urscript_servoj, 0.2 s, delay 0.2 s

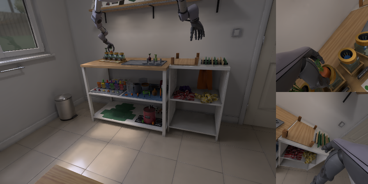R joints -42 68 107 27 -23 42, 354 -517 1131, 0 0 -100, 100 0 0, 96, tips 15 -12 123, 26 105 124, 5 106 125, -16 106 122, -40 102 103. L joints 8 45 42 89 -42 -63, 378 640 993, 1 -4 -100, -100 9 -1, 46, tips 15 -16 124, 23 -77 125, 5 -78 125, -11 -40 66, -27 -37 59. Torso joints 783. Base. Camera -896 -1053 1206, 67 65 -37, 68 -73 -6
servoj([-0.7352, 1.1792, 1.8614, 0.4642, -0.4017, 0.7409]) # right
rq_move(0) # right
set_thumb([0.015, -0.012, 0.123]) # right
set_index([0.026, 0.105, 0.124]) # right
set_middle([0.005, 0.106, 0.125]) # right
set_ring([-0.016, 0.106, 0.122]) # right
set_little([-0.040, 0.102, 0.103]) # right
servoj([0.1456, 0.7834, 0.7385, 1.5450, -0.7396, -1.1021]) # left
rq_move(133) # left
set_thumb([0.015, -0.016, 0.124]) # left
set_index([0.023, -0.077, 0.125]) # left
set_middle([0.005, -0.078, 0.125]) # left
set_ring([-0.011, -0.040, 0.066]) # left
set_little([-0.027, -0.037, 0.059]) # left
set_torso([0.783])
set_base([0.000, 0.000, 0.0000])

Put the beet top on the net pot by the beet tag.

servoj([-0.7364, 1.1818, 1.8605, 0.4630, -0.3999, 0.7442]) # right
servoj([-0.1478, 0.9578, 1.1844, 1.5121, -0.6648, -0.7046]) # left
rq_move(132) # left
set_base([0.000, 0.000, 0.0001])
